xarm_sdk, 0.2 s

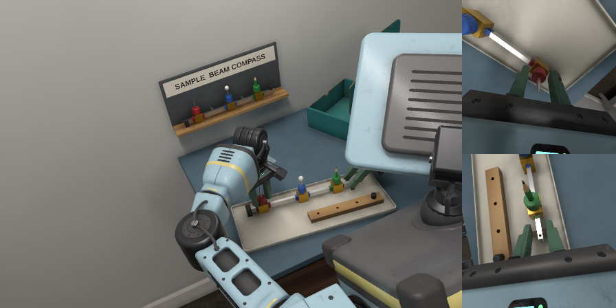R 576 -138 30, 12 63 -77, 98 -18 1, 25. L 625 122 53, 0 -1 -100, -25 97 -1, 35. Base. Camera -177 389 898, 76 -20 -62, -38 -91 -17
right.set_servo_cartesian([576.1, -138.0, 30.4, 179.5, -40.1, 80.0])
right.set_gripper_position(194)
left.set_servo_cartesian([625.2, 121.7, 53.0, -179.4, -0.2, -165.7])
left.set_gripper_position(272)
base.move(0.0, 0.0, 0.0)

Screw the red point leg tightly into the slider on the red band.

right.set_servo_cartesian([576.0, -137.8, 30.4, 179.4, -40.0, 80.3])
right.set_gripper_position(273)
left.set_servo_cartesian([625.2, 121.8, 52.9, -179.5, -0.2, -166.1])
base.move(0.1, -0.1, 0.0)
